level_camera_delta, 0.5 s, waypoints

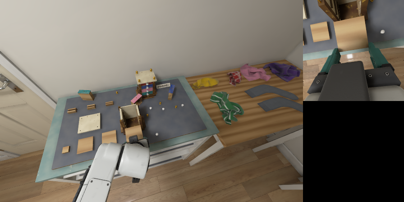R -72 544 171, -13 87 48, 97 0 26, 77. Base. Camera 680, 0 80 60, 100 0 0

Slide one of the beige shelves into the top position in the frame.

R490502533500500500490 B500500500
